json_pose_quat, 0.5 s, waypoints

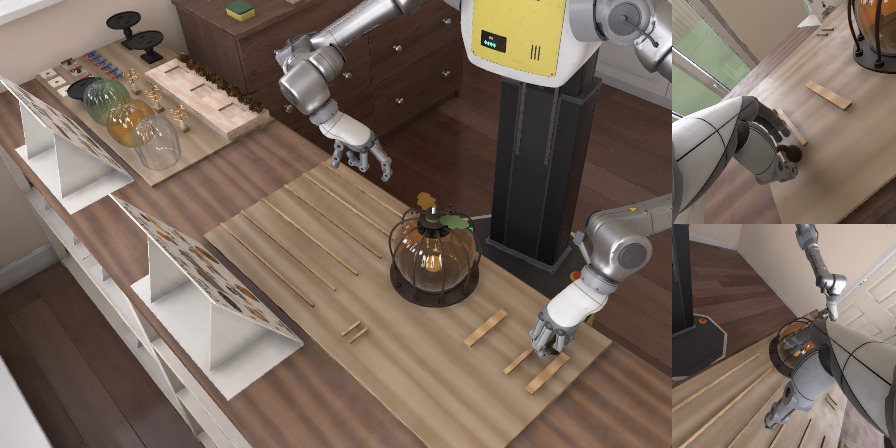R 523 -141 977, -3 -1 -100, -21 98 0, 104, tips 9 -10 133, 25 112 135, 6 113 135, -11 44 71. L 595 374 824, 0 1 -100, -94 34 0, 44, tips 14 -21 134, 25 -81 135, 7 -81 136, -11 -43 71. Base. Camera 1386 620 1903, -51 -51 -69, -63 77 -10
{"right": {"position": [0.523, -0.141, 0.977], "rotation": [0.017, 0.106, -0.994, 0.004], "gripper": 0.104, "thumb": [0.009, -0.010, 0.133], "index": [0.025, 0.112, 0.135], "middle": [0.006, 0.113, 0.135], "ring": [-0.011, 0.044, 0.071]}, "left": {"position": [0.595, 0.374, 0.824], "rotation": [0.001, -0.573, 0.820, 0.003], "gripper": 0.044, "thumb": [0.014, -0.021, 0.134], "index": [0.025, -0.081, 0.135], "middle": [0.007, -0.081, 0.136], "ring": [-0.011, -0.043, 0.071]}, "base": [0.000, 0.000, 0.000]}

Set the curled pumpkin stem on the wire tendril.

{"right": {"rotation": [0.017, 0.106, -0.994, 0.003], "thumb": [0.009, -0.009, 0.133]}, "left": {"position": [0.594, 0.374, 0.811], "rotation": [0.002, -0.573, 0.820, 0.005], "gripper": 0.043, "thumb": [0.013, -0.021, 0.134], "index": [0.025, -0.081, 0.136]}}
